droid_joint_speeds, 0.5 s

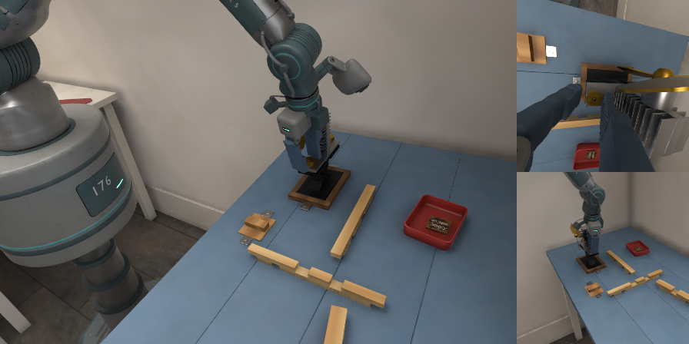R joints -6 49 93 24 35 14, 640 120 927, 6 25 -97, 47 85 25, 34. Torso joints 278. Base. Camera 733 -509 1340, -28 77 -58, 96 25 -12

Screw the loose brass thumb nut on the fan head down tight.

[-0.03, 0.11, -0.28, -0.27, 0.50, -1.72, 0.62, 0.000, 0.000, 0.000, 0.000]
